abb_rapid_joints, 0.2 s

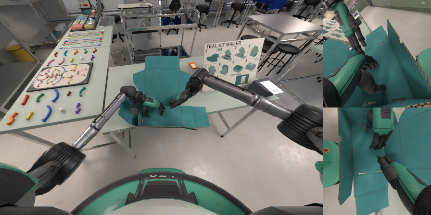R joints 58 41 -69 98 63 -80 2, 443 -136 847, -29 -36 -89, 57 68 -46, 30, tips 55 104 74, 27 143 97, 5 154 101, -18 145 97, -40 123 86. L joints 28 21 -34 89 60 -74 -49, 450 42 797, -4 -2 -100, -19 98 -1, 62, tips 15 -8 124, 21 -85 125, 4 -86 125, -13 -86 122, -28 -88 109. Torso joints 298. Base. Head 0 50. Camera 106 0 1343, 59 0 -81, 0 -100 0
T_ROB_R: MoveAbsJ [58.1,40.5,-69.4,97.5,62.6,-79.9,1.9], vmax, fine, tool0;
T_ROB_R: g_MoveTo 29.9;
T_ROB_R: Set_thumb [55.1,103.7,74.2];
T_ROB_R: Set_index [26.9,143.3,96.6];
T_ROB_R: Set_middle [4.9,153.9,100.8];
T_ROB_R: Set_ring [-17.5,144.8,97.4];
T_ROB_R: Set_little [-39.6,122.6,86.0];
T_ROB_L: MoveAbsJ [27.7,20.7,-33.9,88.6,59.6,-73.9,-49.1], vmax, fine, tool0;
T_ROB_L: g_MoveTo 62.1;
T_ROB_L: Set_thumb [15.2,-8.3,124.2];
T_ROB_L: Set_index [20.8,-85.2,125.4];
T_ROB_L: Set_middle [4.0,-85.5,125.1];
T_ROB_L: Set_ring [-12.7,-85.9,121.7];
T_ROB_L: Set_little [-27.7,-88.1,109.4];
Set_torso [297.5];
Set_base [0.0,0.0,0.0];
Set_head [-0.1,50.0];

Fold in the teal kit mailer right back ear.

T_ROB_R: MoveAbsJ [58.2,40.4,-69.4,97.3,62.6,-80.0,1.9], vmax, fine, tool0;
T_ROB_R: g_MoveTo 29.7;
T_ROB_R: Set_thumb [55.3,103.8,73.9];
T_ROB_R: Set_index [26.9,143.4,96.5];
T_ROB_R: Set_middle [3.9,152.9,102.3];
T_ROB_R: Set_ring [-18.2,144.4,97.4];
T_ROB_R: Set_little [-40.0,123.7,83.7];
T_ROB_L: MoveAbsJ [27.9,20.6,-34.1,88.3,59.5,-74.1,-49.0], vmax, fine, tool0;
T_ROB_L: g_MoveTo 62.9;
T_ROB_L: Set_thumb [15.1,-8.1,124.2];
T_ROB_L: Set_index [20.8,-85.0,125.4];
T_ROB_L: Set_middle [3.9,-87.5,125.9];
T_ROB_L: Set_ring [-12.7,-85.8,121.7];
T_ROB_L: Set_little [-27.6,-87.9,109.4];
Set_base [0.1,0.2,0.0];
